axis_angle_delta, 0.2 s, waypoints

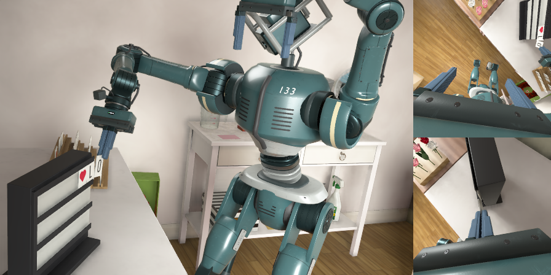R 511 -241 229, 48 21 -85, 41 -91 0, 2. L 399 121 556, 0 0 -100, 0 -100 0, 110. Base. Camera 1288 646 637, -78 -56 -28, -61 79 11

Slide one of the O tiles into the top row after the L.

right position: 0.5 0.2 0.2; rotation: 0.71 -0.70 0.00 0.5; gripper: 0.0
left position: 0.0 0.0 0.0
base: 0.0 0.0 0.0
